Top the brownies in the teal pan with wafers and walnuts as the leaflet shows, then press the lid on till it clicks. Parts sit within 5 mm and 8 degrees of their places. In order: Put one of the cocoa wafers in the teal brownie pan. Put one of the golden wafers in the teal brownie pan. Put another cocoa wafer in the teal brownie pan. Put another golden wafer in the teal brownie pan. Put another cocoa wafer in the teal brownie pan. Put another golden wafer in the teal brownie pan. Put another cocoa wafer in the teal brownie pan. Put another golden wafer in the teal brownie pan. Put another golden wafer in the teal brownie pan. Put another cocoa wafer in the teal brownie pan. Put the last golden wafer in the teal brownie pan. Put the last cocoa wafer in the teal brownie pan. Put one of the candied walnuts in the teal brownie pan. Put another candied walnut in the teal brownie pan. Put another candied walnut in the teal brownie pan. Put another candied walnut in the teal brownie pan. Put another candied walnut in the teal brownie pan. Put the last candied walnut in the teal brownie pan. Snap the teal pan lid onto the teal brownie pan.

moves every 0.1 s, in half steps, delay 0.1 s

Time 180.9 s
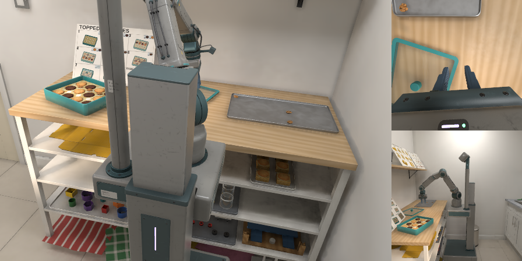C530 R514630574521598498492500400033e473524508

R639500497500498504500
R638500495500498504500
R638500496501498506500
R638502496501498506500
R639502497501498506500e581528534
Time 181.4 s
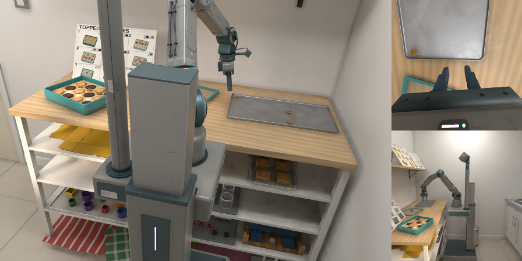C530 R552630573515599498493499400033e498527518

R639502497500498504500
R639506497500498504500
R638510495501500506500
R637516494501500506500
R633524496501498506500
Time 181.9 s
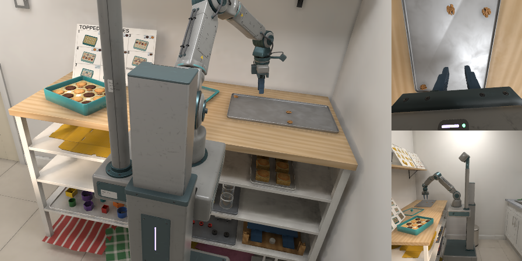C530 R588631573510599499494499400033e521539525

R624538496500498504500
R613550496500498504500
R583560497
R555562499501500502500
R526556501
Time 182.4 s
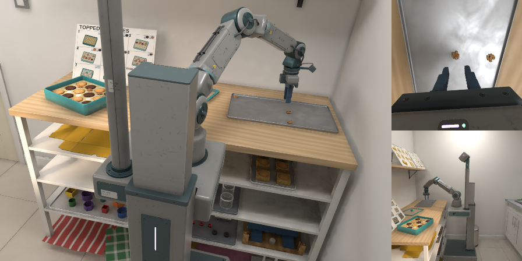C530 R614641572506600498496499400033e541554528

R512544500502500499500
R502524499
R499508498
hold
hold
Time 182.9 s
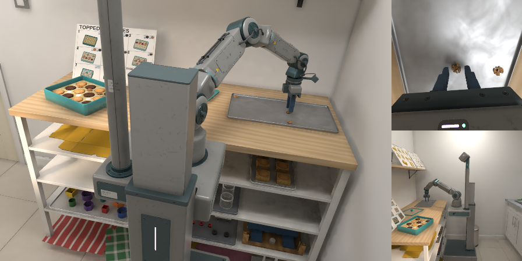C530 R618650572506600499496500400033e545560529

R499510503
R499520503501498502500
R498522501
R500514500
hold
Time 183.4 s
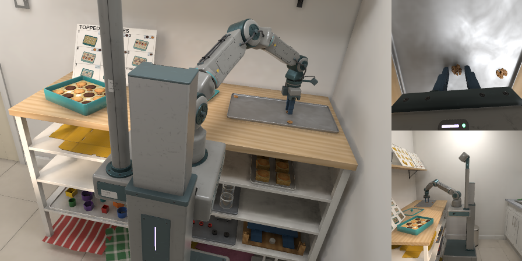C530 R618653572505600500497500400033e546561529

hold
hold
R500500500500500500484
hold
hold
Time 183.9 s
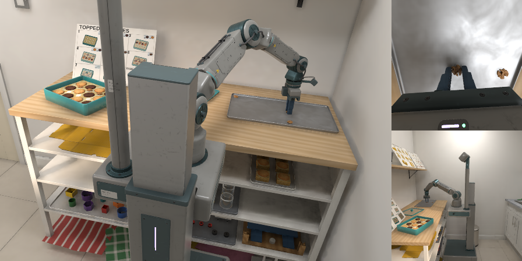C530 R617654572505600500497500400022e546562529

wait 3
R497476499
R493452499
R473426501500494500500
R448418502500486500500
R414422503499476498500
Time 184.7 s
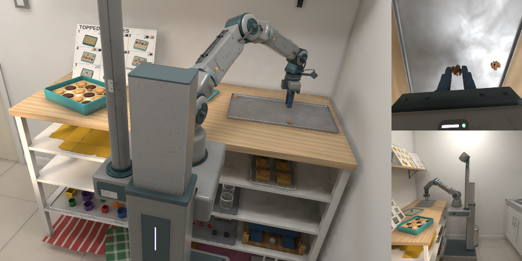C530 R612641572506600500501500400022e541552527

R385438503499468498500e411416481
R368458506498462501500
R363470506498460501500
R364482504498458501500
R360490504498458501500
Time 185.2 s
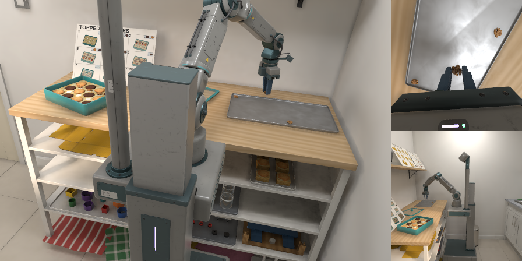C530 R584631573506600502529500404022e523536522

R358496505498458501500
R361498505500456500500
R360498504500456500500
R360498504498458501500
R358500505498458501500
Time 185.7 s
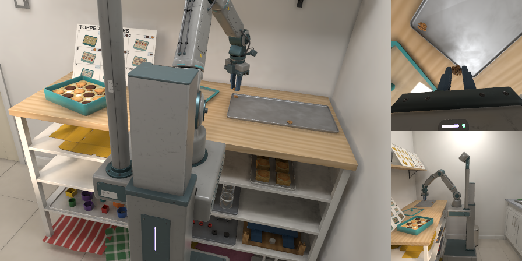C530 R548630574505600504563500422022e506524512

R361502505498458501500
R360500504501458502500
R361500505501458502500
R360500504500456500500
R358500505498456501500
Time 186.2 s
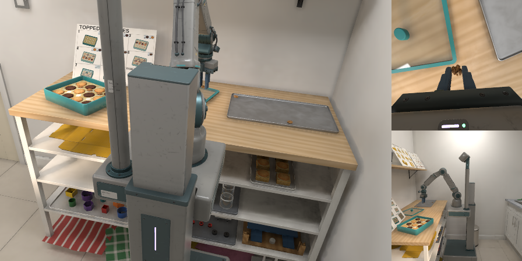C530 R513631575503600505587500451022e495519505

R358500505500458500500
R360500504501458502500
R360500504500458500500
R360500504498458501500e452510504
R360502504498458501500
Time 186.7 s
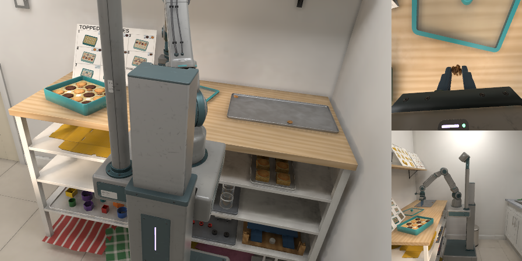C530 R473631576502600506600499490022e482519504

R360502504501458502500
R360502504501456502500
R360500504501456502500
R360502504500458500500
R360502504500458500500
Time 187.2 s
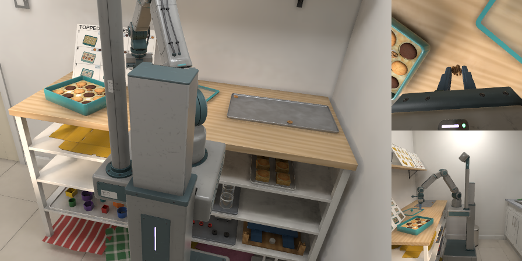C530 R441631577499600506597499525022e472523506

R359502502500458500500
R360500501501458502500
R360500501501458502500
R361502503500456500500
R360504504500456500500
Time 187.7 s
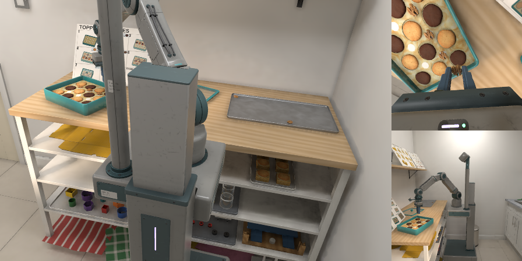C530 R402631577497600505579499562022e455537514

R361508503501458502500
R366512503499462503500
R376516504501466502500
R395524505501472502500
R419528502501480502500
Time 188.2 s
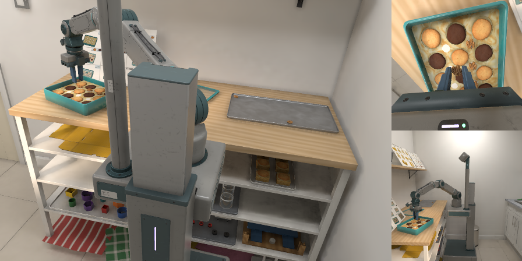C530 R369634578496600503555500584022e437562519

R450532501
R473532501501496502500
R488520500
R497508499500500500500
R500500500
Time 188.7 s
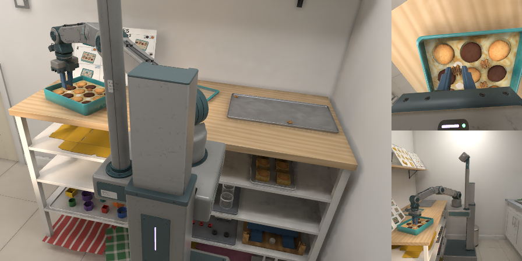C530 R362640578495600503551500586022e432573520

hold
hold
R502502503
R504506507501500502500
R504512507
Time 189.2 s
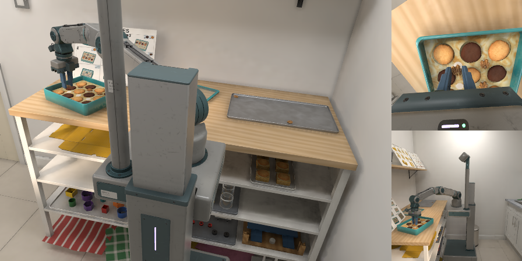C530 R362641579495600503551500586022e431574520

R502514503
R500518500
R500518500
R502514499
R502510499
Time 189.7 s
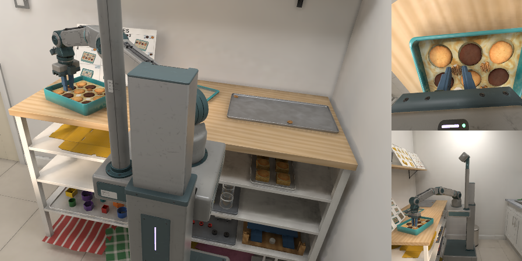C530 R362645579495600503551500586022e432575521

hold
R500502500500498500515
R500500500500498500505
R500500500500500500500
hold
